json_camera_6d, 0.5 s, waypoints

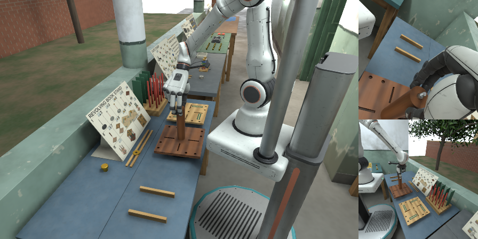R 7 -51 1111, 2 84 55, -42 51 -76, 33, tips 21 39 176, 34 94 178, 9 93 177, -15 61 79, -31 59 72. Base. Camera 816, -1 -84 -55
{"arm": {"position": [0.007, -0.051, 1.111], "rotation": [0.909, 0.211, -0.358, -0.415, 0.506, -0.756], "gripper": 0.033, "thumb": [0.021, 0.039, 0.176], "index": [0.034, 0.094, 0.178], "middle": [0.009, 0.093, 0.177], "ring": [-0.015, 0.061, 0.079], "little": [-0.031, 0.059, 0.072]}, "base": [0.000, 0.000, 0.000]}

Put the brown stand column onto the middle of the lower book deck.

{"arm": {"position": [0.007, -0.043, 1.116], "rotation": [0.910, 0.219, -0.353, -0.415, 0.507, -0.755], "gripper": 0.019, "thumb": [0.022, 0.048, 0.174], "index": [0.033, 0.089, 0.177], "middle": [0.009, 0.090, 0.176], "ring": [-0.015, 0.062, 0.079], "little": [-0.030, 0.059, 0.072]}, "base": [0.000, 0.000, 0.000]}
